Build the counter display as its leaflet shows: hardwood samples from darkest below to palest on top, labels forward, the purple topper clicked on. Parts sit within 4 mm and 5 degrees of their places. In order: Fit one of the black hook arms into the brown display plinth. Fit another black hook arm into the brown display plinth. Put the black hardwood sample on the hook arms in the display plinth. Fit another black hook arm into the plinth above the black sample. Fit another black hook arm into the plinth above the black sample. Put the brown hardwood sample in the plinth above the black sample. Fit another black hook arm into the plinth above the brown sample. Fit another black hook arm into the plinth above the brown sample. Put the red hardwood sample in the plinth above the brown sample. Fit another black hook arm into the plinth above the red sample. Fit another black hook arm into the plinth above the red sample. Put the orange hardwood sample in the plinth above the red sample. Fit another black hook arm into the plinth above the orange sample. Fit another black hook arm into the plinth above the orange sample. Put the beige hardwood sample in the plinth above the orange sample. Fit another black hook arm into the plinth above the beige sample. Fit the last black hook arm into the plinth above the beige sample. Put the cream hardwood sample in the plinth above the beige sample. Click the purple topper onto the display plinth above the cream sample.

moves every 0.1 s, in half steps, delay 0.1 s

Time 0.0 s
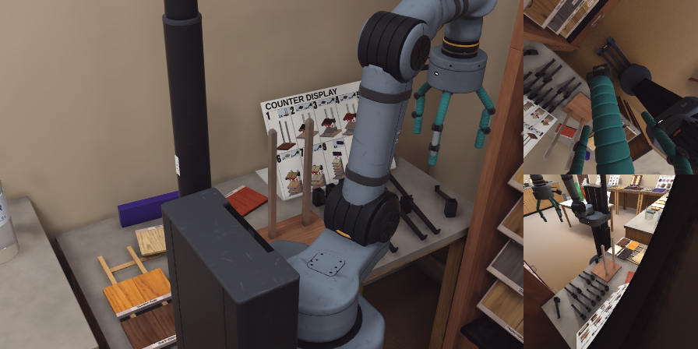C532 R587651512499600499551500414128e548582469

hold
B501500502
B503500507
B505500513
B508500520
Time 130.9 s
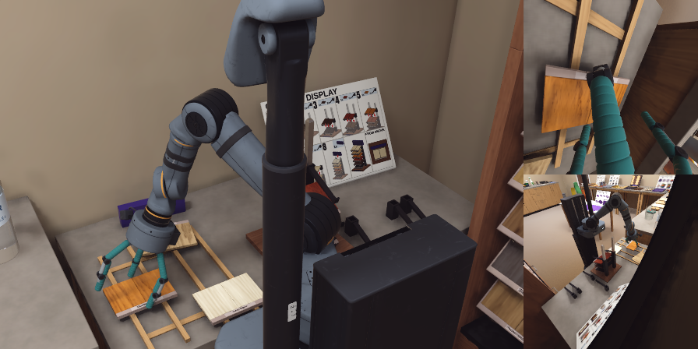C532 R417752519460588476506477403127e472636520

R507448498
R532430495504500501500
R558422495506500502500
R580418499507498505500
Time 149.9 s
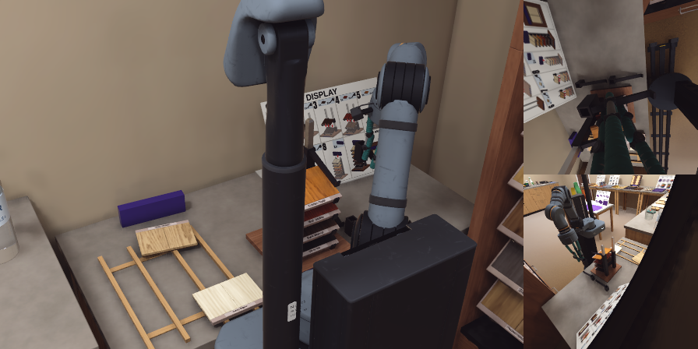C532 R566696579487597521587521455022e562616507

R411414459
R409416458
R405420463
R398426471497502501500
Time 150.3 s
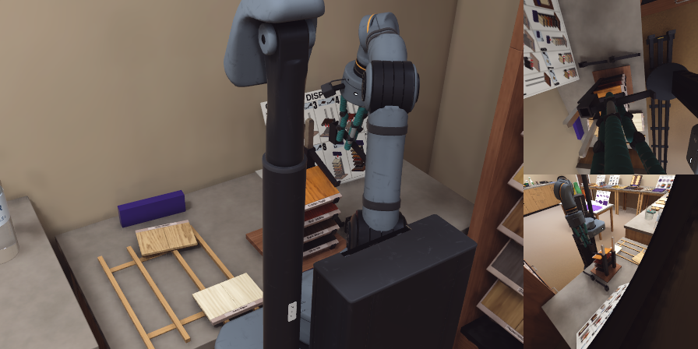C532 R547677570487597521587521455022e553611496

R391438477
R387454486
R391472494
R411488502499500502500
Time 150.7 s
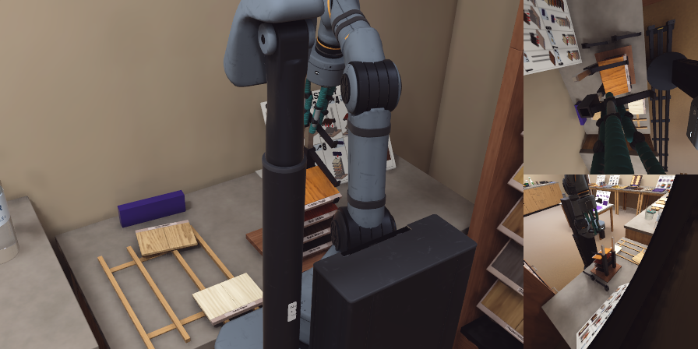C532 R524663564487597520586521454022e544610494

R440498505
R471500504
hold
hold
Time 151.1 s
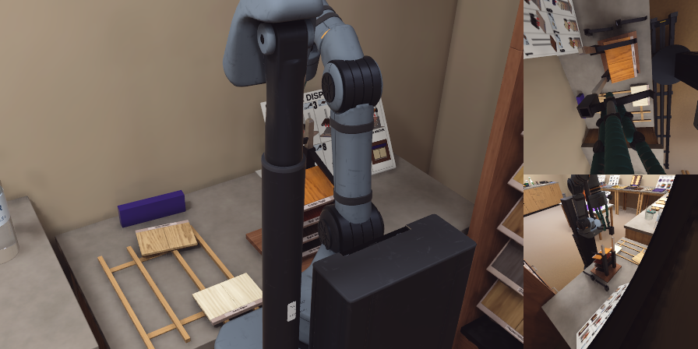C532 R510662565487597520586521454022e537610497

hold
R496514505
R495528507503500499500
R496532505
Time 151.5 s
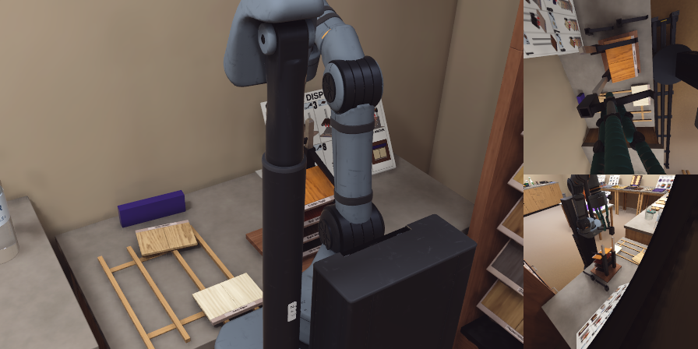C532 R510663565487597520586521454022e538610497

R499530502
R502530501
R500532500
R498546499e511502498
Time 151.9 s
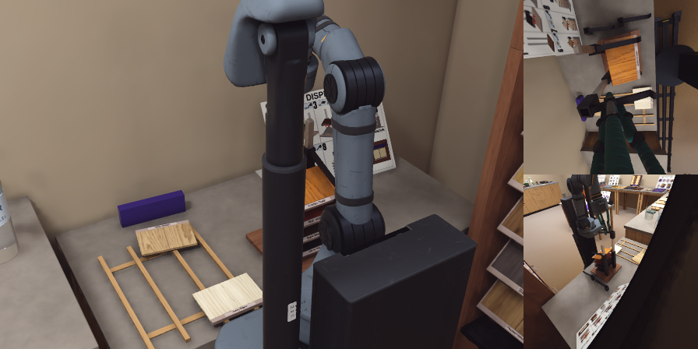C532 R510670566487597521586521454022e538609495

R500562500
R500582500
R500592500
R498578499
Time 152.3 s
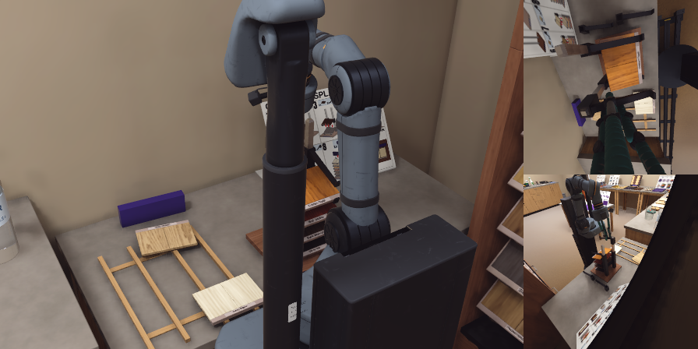C532 R510684566488597521586521454022e540610495

R500556500
R500540500
R500528500
R500516500
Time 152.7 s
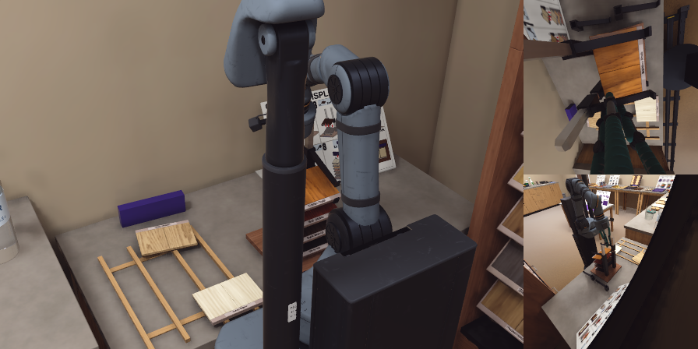C532 R510698566487597521586521454022e540610497

R500508500
hold
hold
hold
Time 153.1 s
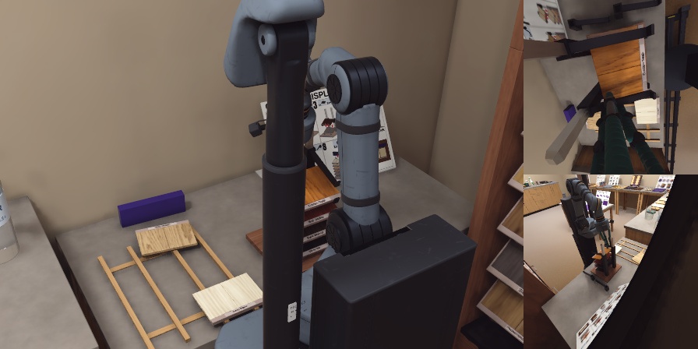C532 R510700566487597521586521454022e540610497

R500498500498500499522
hold
R501498498500500500500
R501494498
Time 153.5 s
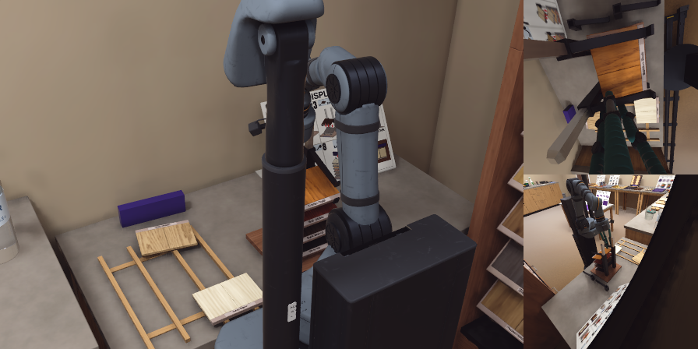C532 R510700566488597520586521454031e539610498

R502484494
R503474493
R505470493
R504474495
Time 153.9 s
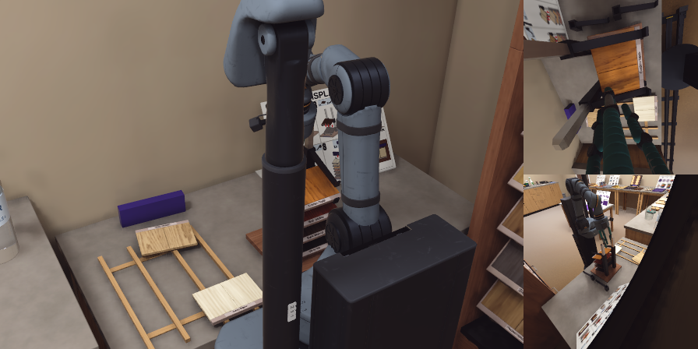C532 R510695564487597521586521454044e540610496

R501484498
hold
hold
hold
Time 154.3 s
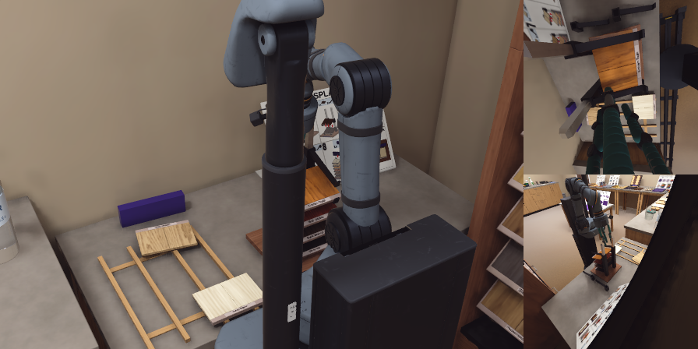C532 R510693564487597521586521454044e541610494

R488490491501484496500
R472480483502468494500
R458482482505454493500
R450492485505446491500
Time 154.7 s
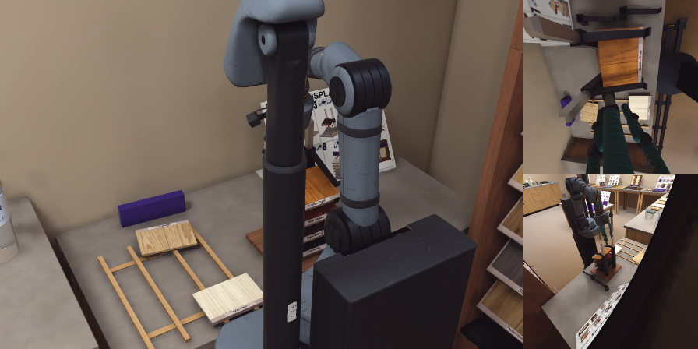C532 R507690562487597520593519469044e540610493

R446506490505444491500
R445516494505444491500
R441524497507442492500
R440530500509442493540
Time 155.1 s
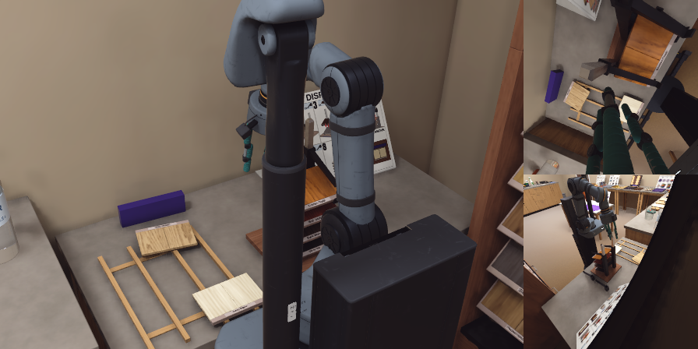C532 R495692559485597519598513512044e537610495

R441536503508444495540
R440540505507444494540
R437546508508444495540
R436548510510444495540
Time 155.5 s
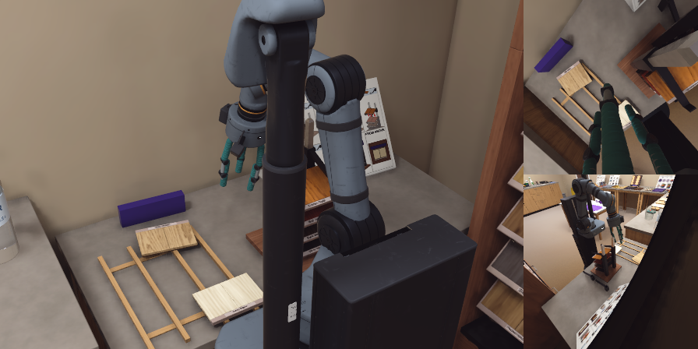C532 R482700560482597517584506553064e530611501

R437550508510444497540
R439548509511444500540
R438548510512444502540
R438548510511444504533
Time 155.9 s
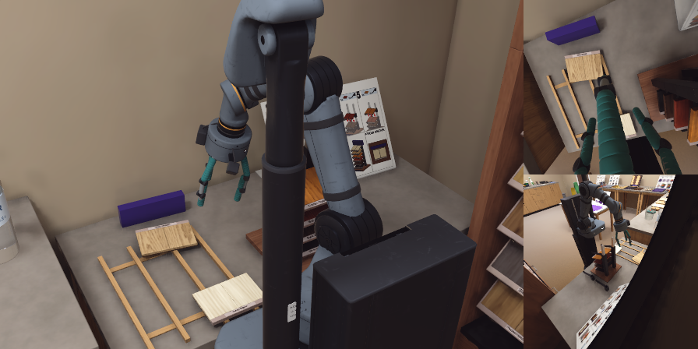C532 R468711561477596515554500584100e521615509

R437548512510444506500
R437548512510444506500
R439548515510444506500
R438546517512444509500e471550542
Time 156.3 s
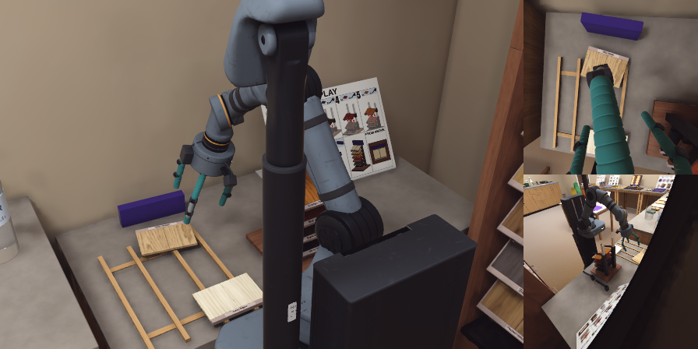C532 R454722563469594510513494599128e513622517

R439546519510444508500e470556544
R439544519509444510500e466562549
R437544523509446510500
R439544526509444510500
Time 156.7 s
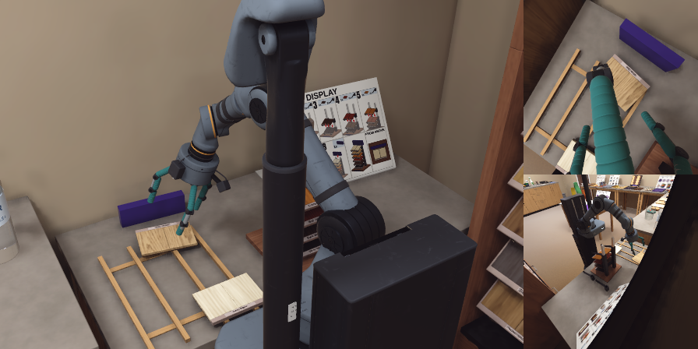C532 R440733567461592500471487595128e504633527

R441542526506444511500
R442540527506448511500
R452534524507458509500
R465522519505470508500
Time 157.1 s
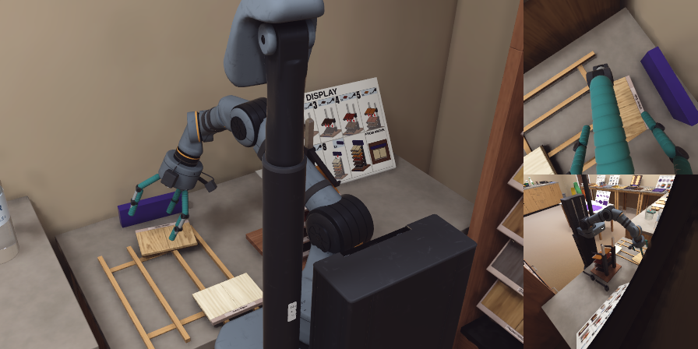C532 R427742572457590487437481575128e494649539

R483510511502484505500
hold
hold
hold
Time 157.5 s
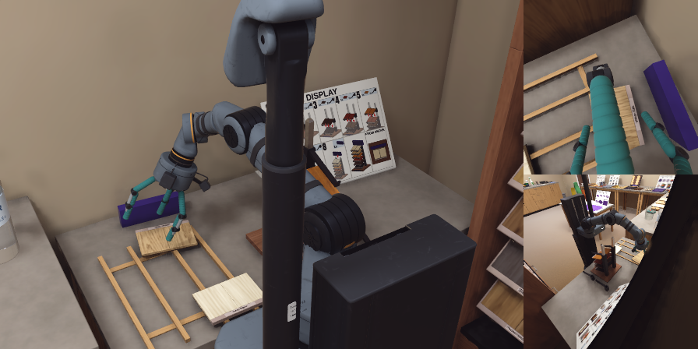C532 R424744574457589483429478567128e490657543

R499516502
R499530502
R499534502501500498500
R497530501
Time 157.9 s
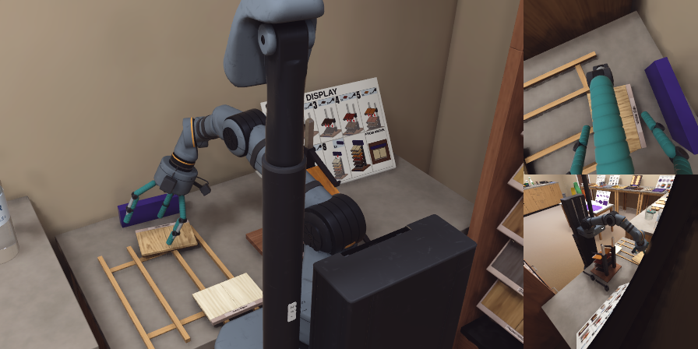C532 R424748574457589484430478567128e490658543

R498520499
R500512500502502501500
R502506501
hold
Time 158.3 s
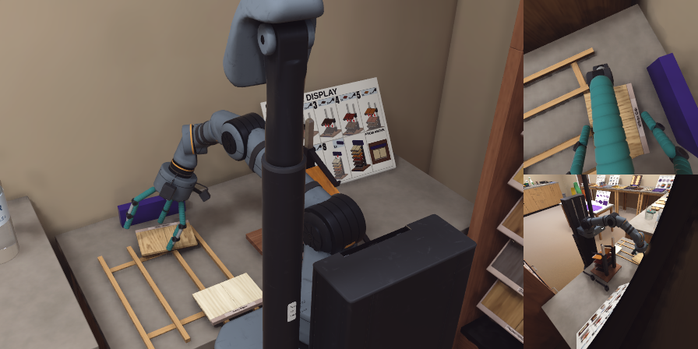C532 R424752574457589485430478568128e489661543

R500502500
R500502500500500500494
R500500500
R500498500
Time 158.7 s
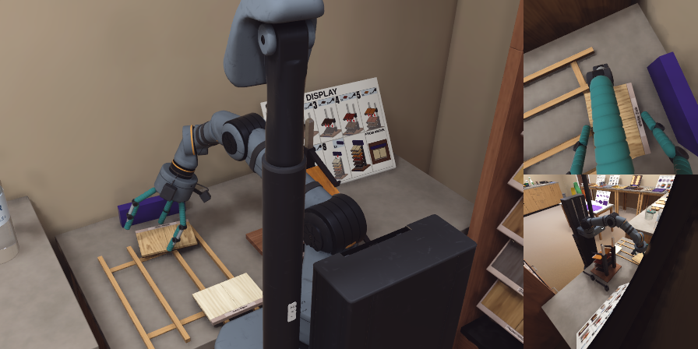C532 R424752574457589485430478568127e489661543

hold
hold
hold
hold
R502476501
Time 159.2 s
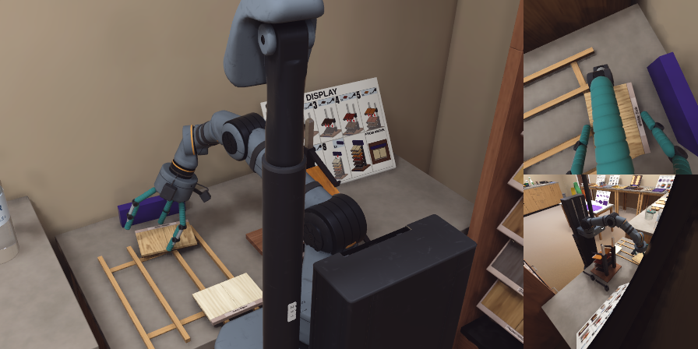C532 R424752574457589485430477568126e489661543

R506452496500504500500
R523440485498518499500
R542436474494534500500
R558432467493546502500
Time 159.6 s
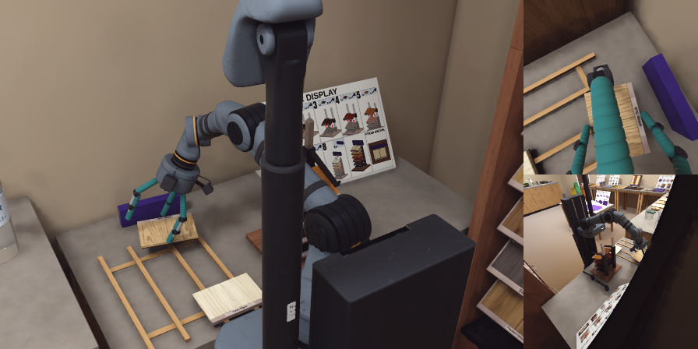C532 R427743572455589489437478574126e493653540

R565434461491550501500
R565436459491552501500
R565438461492552499500
R565438461490552498500
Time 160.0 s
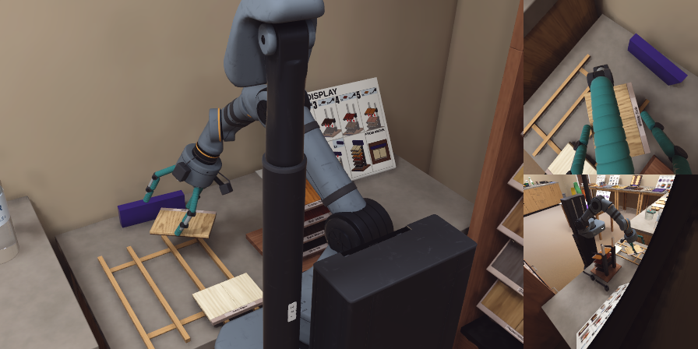C532 R441728564452588503472481594126e508634526

R565436459489552500500
R567436459493552502500
R567436459493554502500
R566438461493554502500
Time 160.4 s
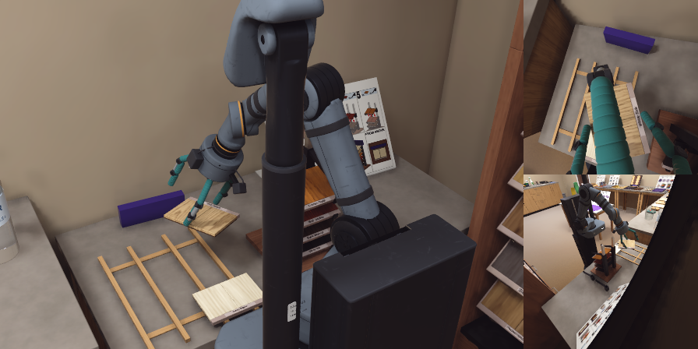C532 R456714556455587518512486598126e522618509

R566440463495552502500
R567442466494552504500
R571442465494554504500
R574446469497554503500
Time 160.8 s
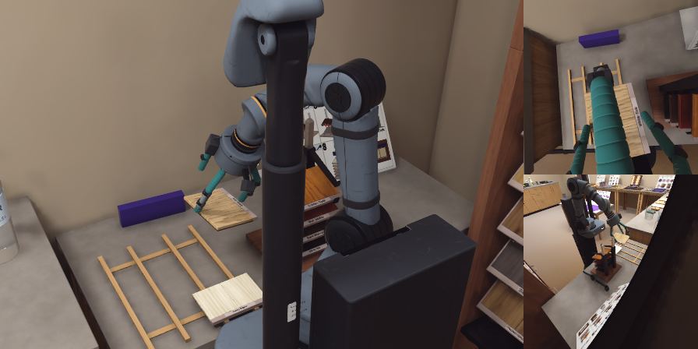C532 R471701547462587532551491586126e537610491

R577450474497556503500e571500450
R580456477496556505500e564502462
R588458478498556506500e555500457
R590468488498554506500e543498455
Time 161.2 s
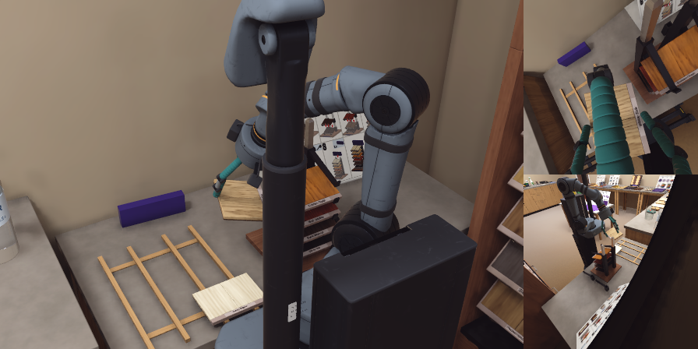C532 R489690542474586544582495558126e553609479

R593476493498554506500e532498457
R588484510500554506500e520500469
R585492529502556505500
R578496543503554503500
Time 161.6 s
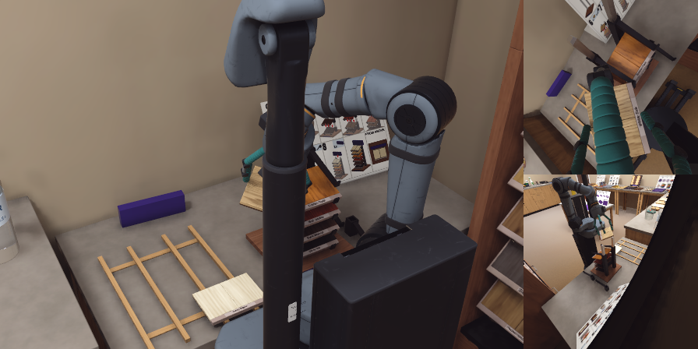C532 R509685542491585552598499519126e562609470

R572500552503554503500
R571504562505556504500
R566508568505556504500
R561508571506552502500
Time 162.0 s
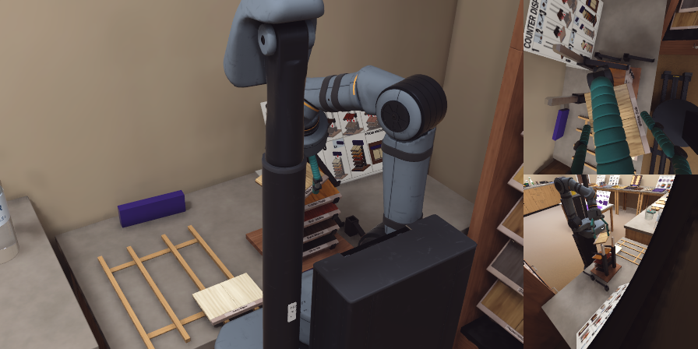C532 R524686554510584553597503477126e558609472

R553508568506546502500
R540508556506536502500
R527506541504526500500
R513502522
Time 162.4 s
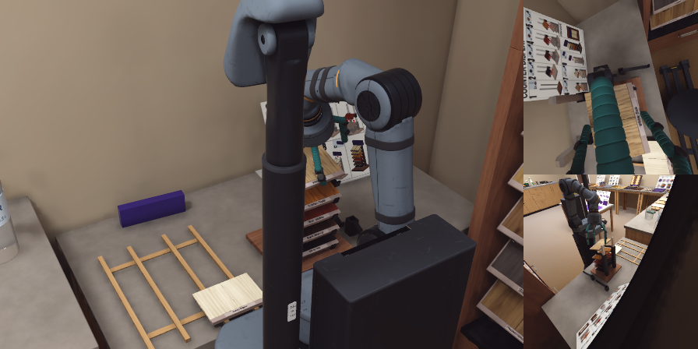C532 R534688566523584550586506450125e551610483

R502498507503502499500
R499498502502500501500
hold
R499502502
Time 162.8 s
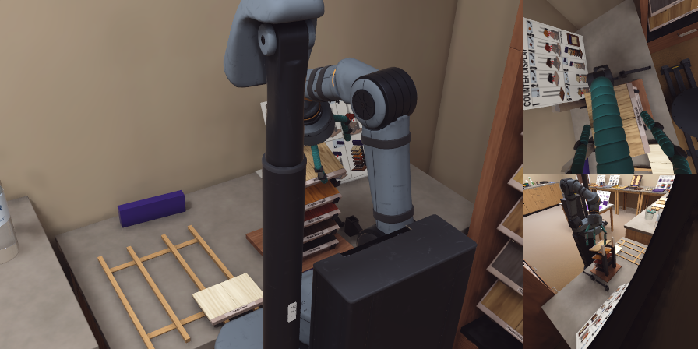C532 R535688569526582550583507445125e549611485

R496506505
R495512509498500499500
R494518510
R495522509
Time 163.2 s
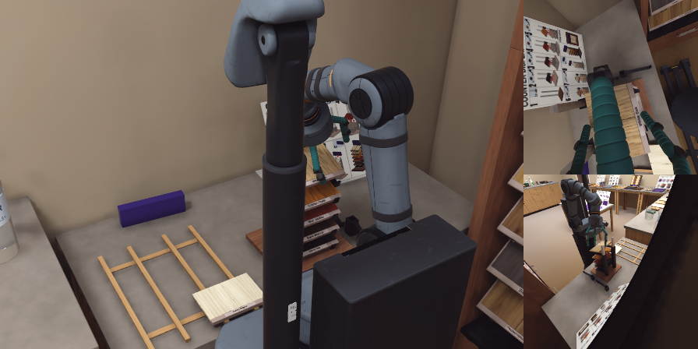C532 R535690570527583549583506445125e548611487

R499520504
R500516500
R501510498
R500506500
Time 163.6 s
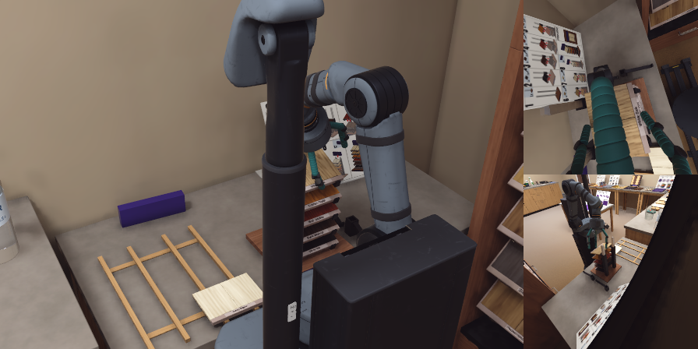C532 R534694571527583549583506445125e547612489

R498502499499500502500
hold
hold
R500500500500500500515
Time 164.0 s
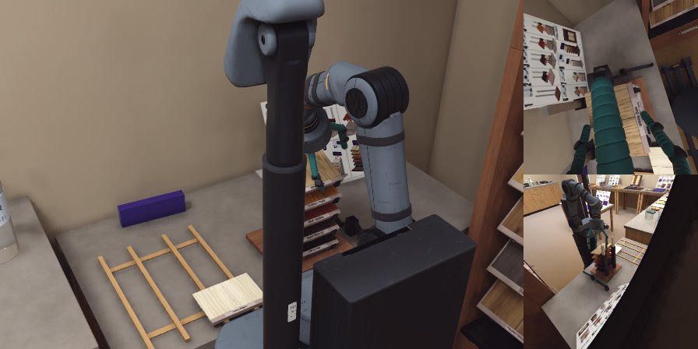C532 R534695571526583549583507445125e547612489

R500498500
hold
R503494499
R504484495
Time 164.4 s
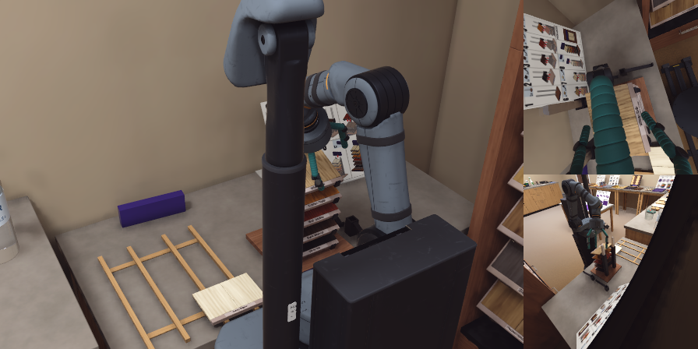C532 R534694571526583549583507445128e547612489

R506472490
R506468490
R505472491
R501484496
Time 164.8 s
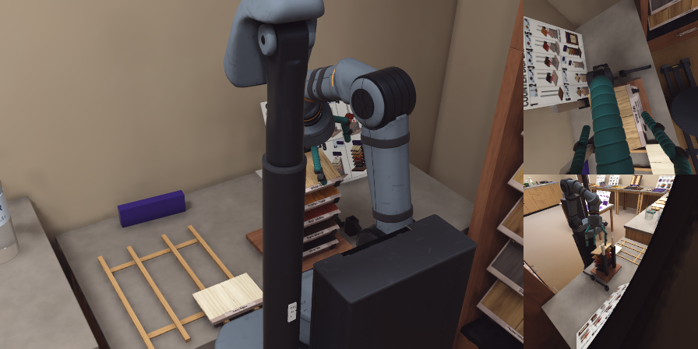C532 R535689569526583549583507445128e549611486

R501496498
hold
hold
R515504489498492499460
R534508474496484500460
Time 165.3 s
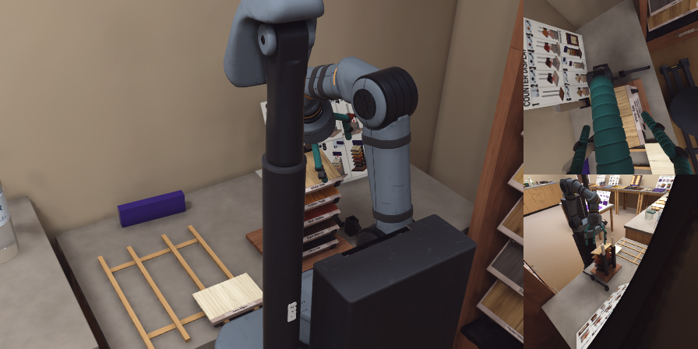C532 R536687568526583549583507445128e549611485

R555514459492476503460
R569518449489468502460
R581526446486462503460
R585530447486460503460
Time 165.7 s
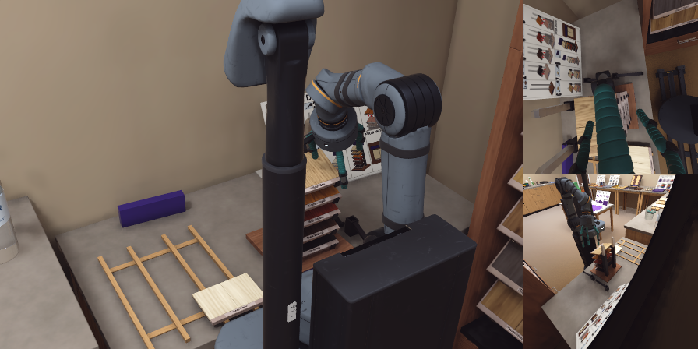C532 R547690560517586548592504461105e558609473

R575534462489464502460
R560538483491468501463
R544556508490468498500e502502544
R530574527489466496500e501506580
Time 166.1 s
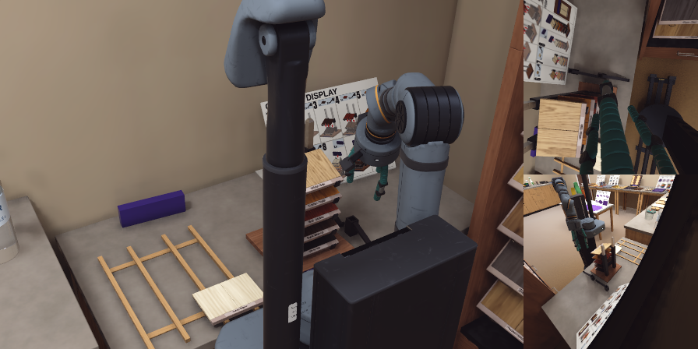C532 R563698552502590543599504487069e564609466

R518592543487462495500e507514610
R512598547487458495500e516526624
R507602550488456493500e519538628
R503602553488458491500
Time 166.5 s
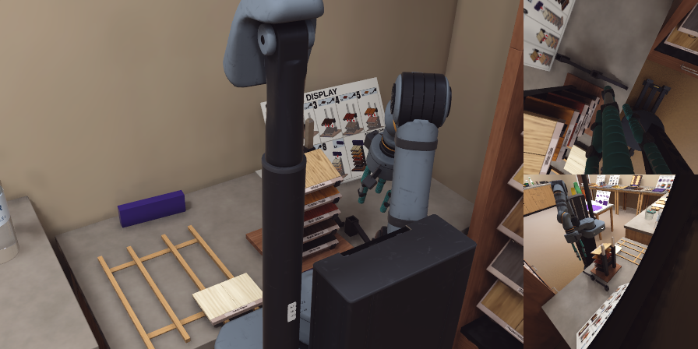C532 R568716560492594533599503515050e565613488

R500594549490462492500
R499580542491468495500
R497560531495474496500
R496540522497482497500
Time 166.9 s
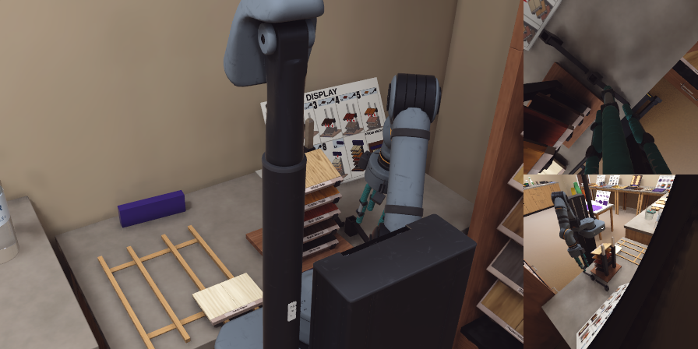C532 R568737571488597522591501542050e569624512

R496520511499490497500
hold
hold
hold
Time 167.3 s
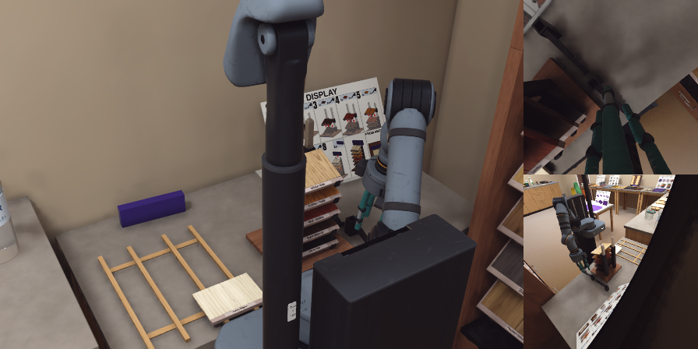C532 R568742574488597520587501550050e569629518

R496522505
R495544509
R496552511
R496544509500500500500
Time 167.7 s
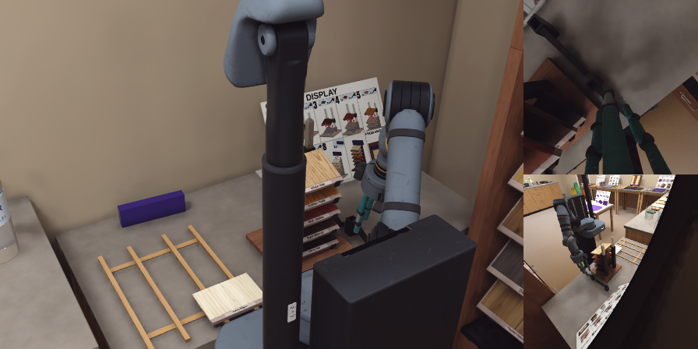C532 R567747574488597520587501549050e569631520

R498526506
R497510503500500500464
R499504502
R500504500
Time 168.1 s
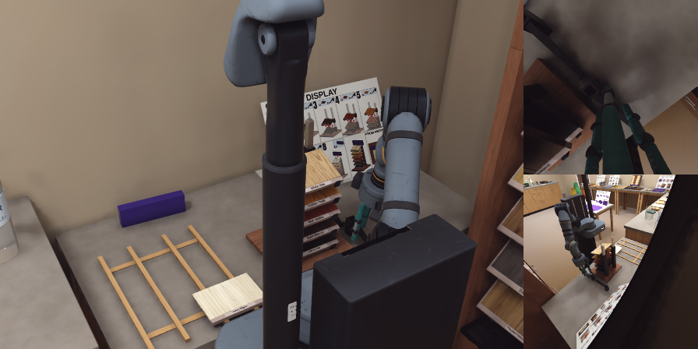C532 R566754576488597519587501550050e570636524

hold
hold
R500500500
hold
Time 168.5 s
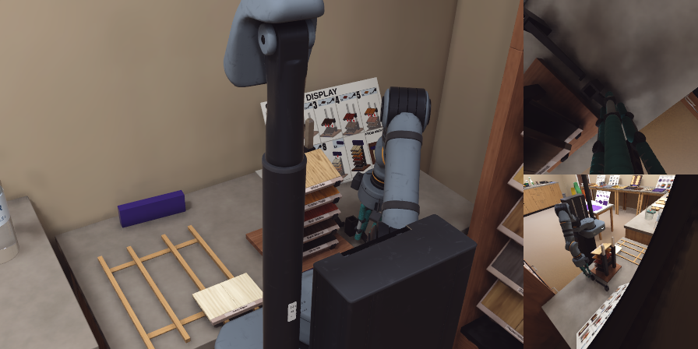C532 R566754576488597519587501549023e570636524

hold
hold
R500476500
R500446500
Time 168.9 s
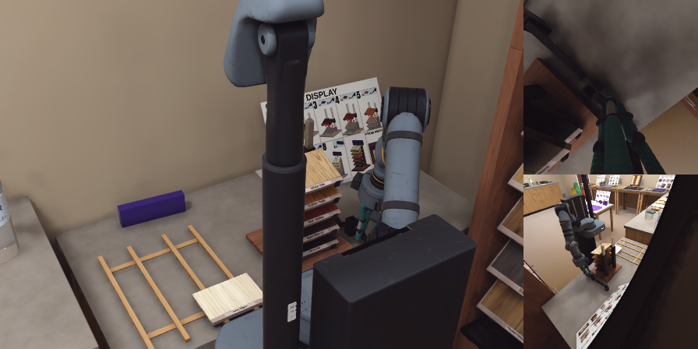C532 R566754576488597519587501550022e570636524

R498420499
R493404502
R486390503
R480380503
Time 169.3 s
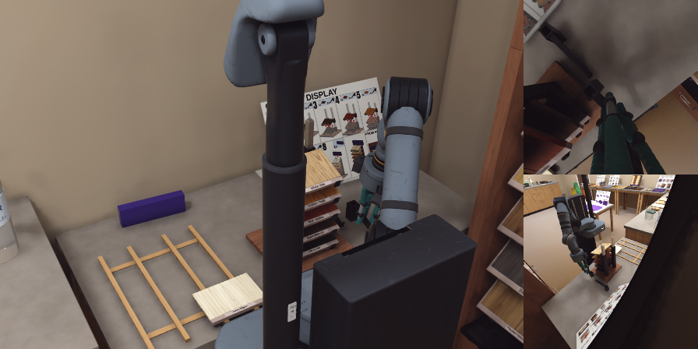C532 R566738576488597520587501550022e568627517

R475376503
R474374505500498500500
R474376505
R473376504
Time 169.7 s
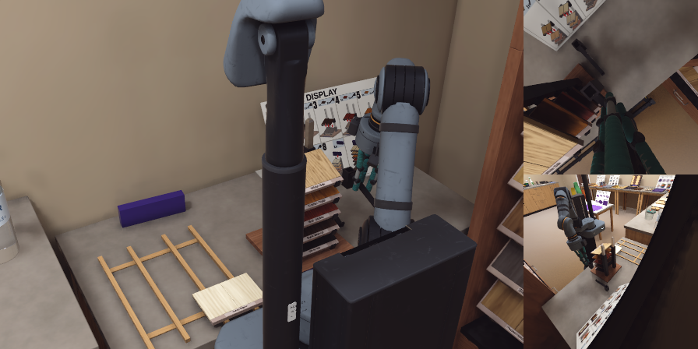C532 R561711577488597520587500550022e562617507

R470376506
R467374507499498502500
R463376507
R457384507
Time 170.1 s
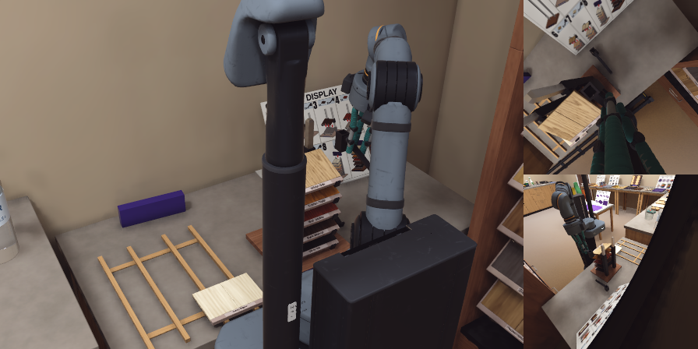C532 R555684577487597520586501551022e557614504

R441404509
R429432511
R431466512498498499500
R445490509
